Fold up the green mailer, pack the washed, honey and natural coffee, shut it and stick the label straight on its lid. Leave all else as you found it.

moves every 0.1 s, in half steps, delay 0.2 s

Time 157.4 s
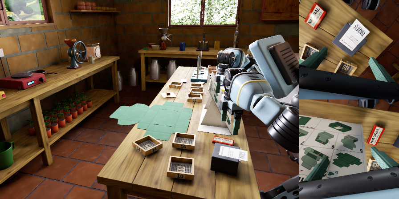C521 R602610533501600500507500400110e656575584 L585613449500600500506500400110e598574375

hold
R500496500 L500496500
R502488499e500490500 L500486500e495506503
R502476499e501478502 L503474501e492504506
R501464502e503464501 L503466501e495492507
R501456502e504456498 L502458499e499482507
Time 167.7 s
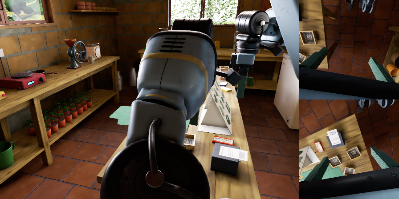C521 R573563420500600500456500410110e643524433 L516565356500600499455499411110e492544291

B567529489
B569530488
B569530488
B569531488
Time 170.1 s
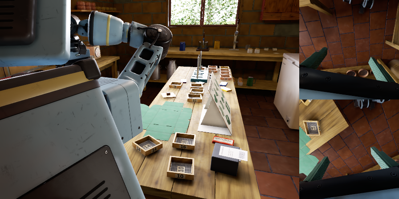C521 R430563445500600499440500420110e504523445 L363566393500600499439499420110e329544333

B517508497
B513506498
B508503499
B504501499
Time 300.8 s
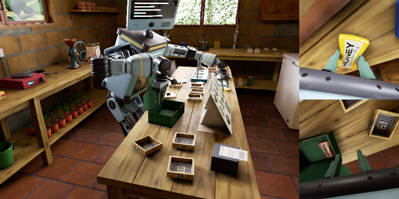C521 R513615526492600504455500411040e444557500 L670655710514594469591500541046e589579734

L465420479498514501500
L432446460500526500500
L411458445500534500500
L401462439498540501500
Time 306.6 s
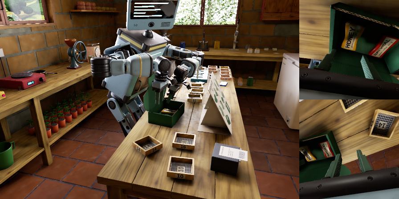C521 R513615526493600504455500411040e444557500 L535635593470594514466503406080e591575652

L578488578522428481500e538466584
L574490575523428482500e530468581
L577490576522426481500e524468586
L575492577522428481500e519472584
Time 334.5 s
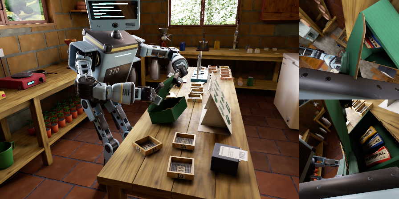C521 R511622558518543588580546461002e425585507 L530621597441543431579547461002e550579709

R534522528519502531500 L503524465511496532500e496554455
R529522528518502527500 L499524467510496531500e493550459
R524518531514502520500 L496520469509496522500e492540466
R520514532511502514500 L490516471505494515500e494532474
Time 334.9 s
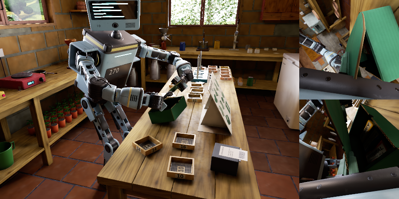C521 R515626556509535593565569468002e436588513 L535625595431535436565569468002e549588701

L485512474501494511500
R511508537
L480508477496496502500
hold
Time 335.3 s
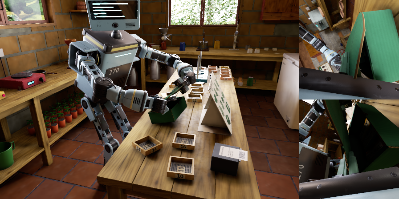C521 R517627555507533594560574470002e439589515 L536627594429533438560574471002e549591699

hold
R502504523 L487506491
R495502509 L492504506496496500500e489520519
R490496507499502489500 L489498510492496493500
R484490508492502479500 L486490509488496479500
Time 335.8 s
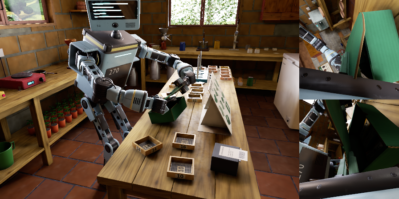C521 R516627556506533594561574471002e439589515 L536626595429532438560574470002e548592700

R478480510485504465500 L479482512482496467500
R471476514480504454500 L474478515476496456500
R468476516477502449500 L468478518474496451500
R465480515477502449500 L467482518473496449500
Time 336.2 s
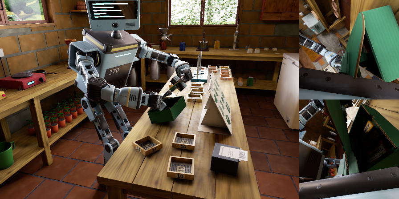C521 R511623558514541590575555464002e428586509 L531623597437540433575555463002e547590708

R465486515477502449500e419488475 L467488518474498451500e487474555
R463490516477502449500 L465494519474498451500e487474551
R461496517477502449500 L465498519473498449500e484478545
R463502516477500449500 L465504519474500451500
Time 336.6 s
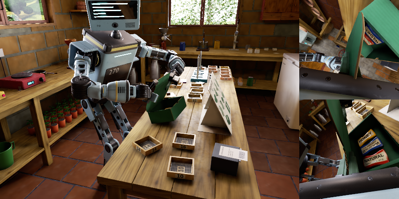C521 R503620562531547582589517457002e411583503 L523619601454547425589517457002e545584719

R467506514480500454500 L468508518476500456500
R472508511483500460511 L472510516479500461511
R478510509486500467500 L478512510482500468500
R482512509490500474500 L482510509485500474500
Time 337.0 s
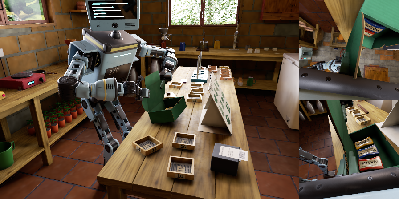C521 R496619566547547575588480458007e397584502 L515619605470547417588480457003e542581726

R493506503492502488500 L493506503496500487500
R500502487492504511500 L510502506511496499500
R505496469490506529500 L529498515529494508500
R506494453483508544500 L542494526545492514500
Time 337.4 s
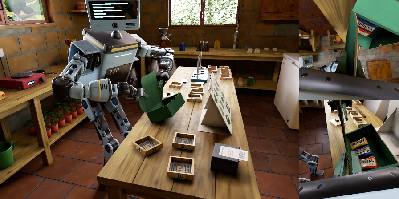C521 R493620565551549571586470459013e392583502 L514620607476549416586470458013e540582729

R503492447475508545500 L543490533552492510500
R501492451466506543500e547444492 L538492533555492500500
R497494457461504539500e554442496 L532492529554496492500
R496492460461504534500 L529492528551496491500
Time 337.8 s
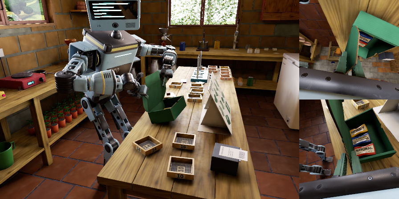C521 R494619555535574557590490458013e401573500 L522619614477574437589491456013e544575725

R494494465467504529500 L524494526543496492500
R497494475475502521500 L519494520532498493500
R497496486486502511500 L510498511521500497500
R497498495494500505500
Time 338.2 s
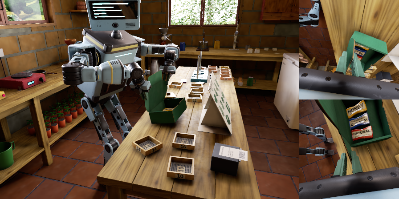C521 R493617547519591536590499457013e410564500 L528617619483591463590499456013e549571716

L501500502
hold
L500500500
hold
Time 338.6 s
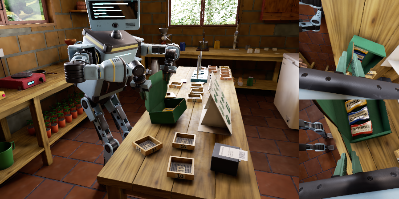C521 R493617547516593533590500457013e411563501 L528617619483593466590500456013e549570714

hold
R501502502
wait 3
R505502497502500504500 L505502497502500504500
R512502497504502509500 L513502494503500507500
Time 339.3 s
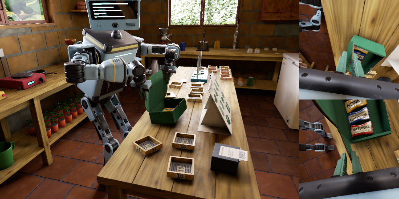C521 R493617547516593534590500457013e411563501 L528617619483593466590500456013e549570714

R521502492506502513500 L521504488506500513500
R525504488508500516500 L526504485508500516500
R527504487511500517500 L529504486509500518500
R526504490510500515500 L527504487508500516500
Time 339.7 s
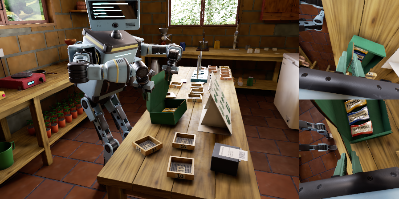C521 R497618545509592537589509456013e418564502 L532617617476592470589510456013e551571710

R521502492506500513500 L520502490506500513500
R513502494504500509487 L514502491503500507487
R505502497 L507500497502500504500
R502500499
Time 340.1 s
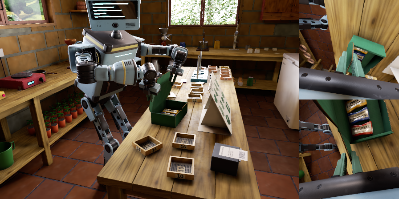C521 R501618543500591542588520457013e425565504 L537618615467591475588520457004e552572706

R500500500 L500500500
hold
hold
L502500499500502500500
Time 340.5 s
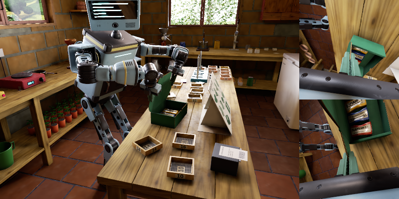C521 R501618543499591542588521457002e426565504 L537618615466591475588521457002e552572705

R505502497502490499500 L505502497498512501500
R511504495504476498500 L510504493495524503500
R517506494506462495500 L514504489493538503500
R523506493508452494500 L517506485490548503500e507504463
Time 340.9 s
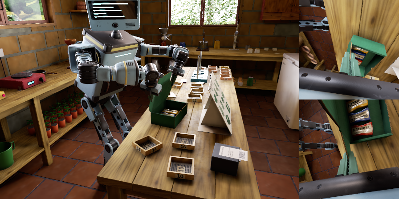C521 R502619543496590544591521465002e428566505 L538618614463590477583521448002e552573704

R527508496508446494500 L518506482488552503500
R527508500510446493500 L517506481488554503500
R524508504510446493500 L515506480490554503500
R525508506509446491500 L511506477490556503500
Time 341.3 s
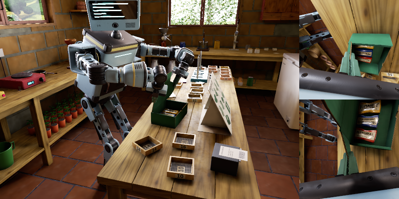C521 R507619541482587547598519503002e440568511 L542619611452587486557519420002e553575694

R526508507509446491500 L508506476490556503500
R525508510508446494500 L506506475490554503500
R525508515510444493500 L503506474490554503500e495496431
R524508517509444491500 L502504472490556503500
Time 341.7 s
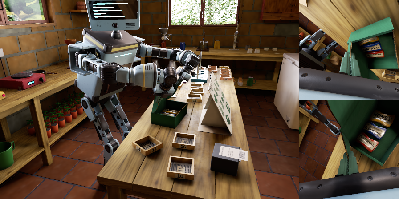C521 R512620543466584543589514543002e454570521 L544620606446584500520513403002e553577680

R521508521509446491500 L499504471489556501500
R519508522509448491500 L495504471489554501500
R519508524509446491500 L493502472490554503500e486478438
R517508525509448491500 L491502473490552503500e486466440
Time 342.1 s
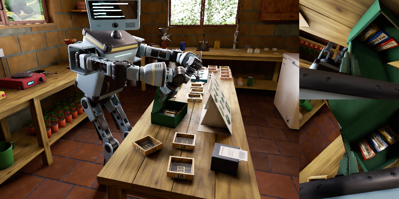C521 R516620546454582533564506576002e465570533 L544620601446582517478505403002e551576665

R517506525509450491500 L490502474489548501500e486462449
R514506524509456491500 L489500477489544501500e486466453
R510506522507466492500 L490500480491536500500e488478466
R509506518506478495523e508492512 L493500486493524499523e491490478
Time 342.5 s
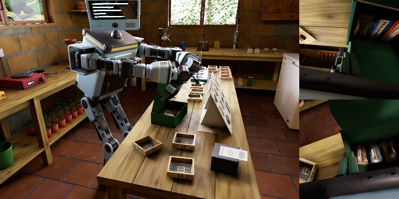C521 R519620550447582519531498595002e471569543 L542620596452582530443497418002e548569654

R508504512503492496500 L497498490496508497500
R506496504498506496538 L504492498501494497531
R507476492496518497500e496478491 L511474504503482496500
R508454485496528500540e498460496 L516454506505472496512e510470520
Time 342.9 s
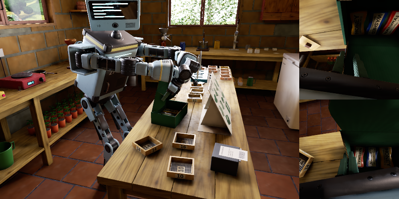C521 R520620552446582516522496597002e473568545 L541620594454583533436495423038e547568651

R505448478492540502535e495460489 L519448511507460497500e513464531
R499458476491550504500 L518460518509450496500e517474545
R490474474489562505500 L511476523511438495500e523484565
R480488477487570506500 L505488529513430494500e523492580
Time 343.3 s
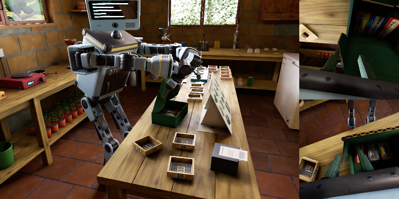C521 R520611547451583526548501588050e471561543 L545610597449583523460501408050e550562658

R473492477486574507500 L501492533514426493500e520492592
R473494480486576509500 L499494534514426493500e515490591
R472496484486574509500 L496498533515426495500e509490591
R473494486486574507500 L494496529513426494500e503484589
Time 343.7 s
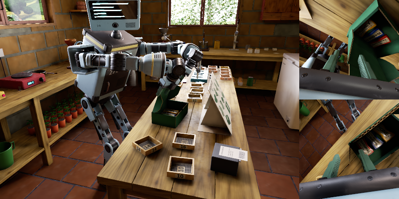C521 R515609543464584541586512550050e458557525 L545609603447585504512512401050e554560676

R471498494486574507500 L486500527513426494500e499486585
R468496498487574506500e417470447 L482498527513426496500e494484579
R467502501488574508500e419472457 L479502526513426496500e490484576
R467510501494570505500e419482462 L479512526510430497500e488492575
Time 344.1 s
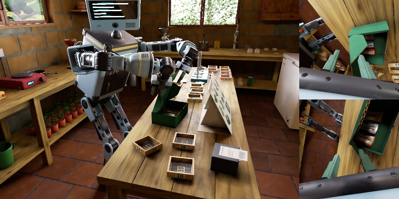C521 R509609541485588545598519497050e441552512 L543608610454588484562518424050e554556694

R469534504516554497500 L477534522487446511500e483524588
R470550508538536486500 L477550518466464521500e477550594
R477552507541524484500 L483550515464478522500
R486536503530516488500 L487536511472484516500
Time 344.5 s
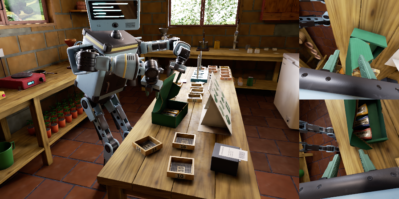C521 R502615543506582556589520460050e423556504 L538614614459582460586520453050e550560712

R492520502514508493500 L494520505485492510500
hold
R500500500502500499500
hold
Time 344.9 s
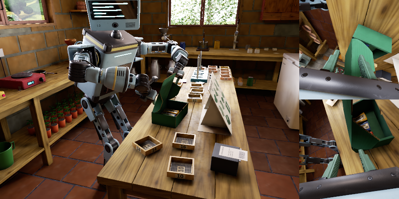C521 R500620543516573566588520456050e416562502 L536619616456573447588521457050e547566720

hold
R520504499509500509500 L515506490502498513500
R539508499517502516500 L528508480502498523500
R543512506518502514500 L524510471500498522500
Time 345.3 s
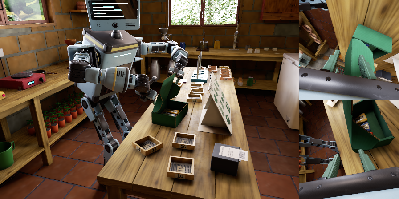C521 R501620543515571568587524457050e418563502 L537619615454571447587524457050e548566719

R534508515516504506503 L511508468494496516503
R524504522517506498500 L498506468490494512500
R524502526517506494500 L492504466486494509500
R528504531516506492500 L493504459484494508500
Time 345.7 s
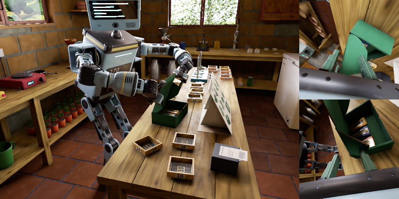C521 R509622546513563577584534458053e427569505 L540621608446563444584535458053e550571712

R532506533516506492500 L492506453484494508500e504520480
R528504540516506492500 L486502453483494506500e504518480
R521500543516506492490 L479500457483494506490e502518486
R516496541514506491500 L475498463486494507500e499522489
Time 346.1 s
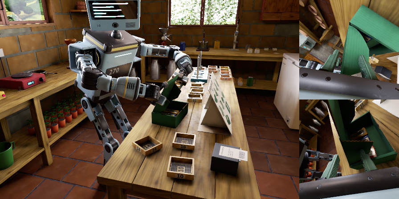C521 R515623553520552583584535458053e429575506 L538622599446553434584534458053e551575708

R509498536510506493460 L477498471487494506460e498520492
R504498527507504497460 L480498481493498503460
R498498519504500498490 L484498490496500502471
R495496512500500500493 L488496497
